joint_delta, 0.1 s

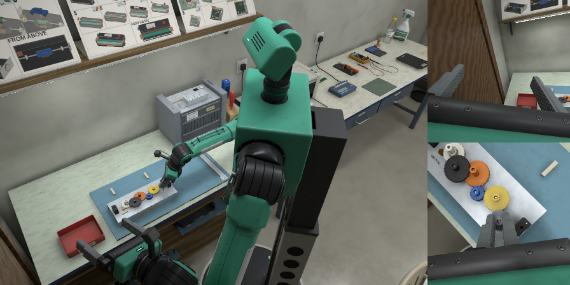R joints 8 30 -45 111 9 -72 -140, 483 -141 111, 46 9 -88, 19 -98 0, 13. L joints 11 27 63 134 92 -93 141, 398 466 623, 89 -45 -7, -44 -82 -38, 110. Torso joints 831. Base. Camera 101 849 1278, 11 -74 -66, -99 -17 2

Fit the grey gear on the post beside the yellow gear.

R498499498493496508502487 B500500500
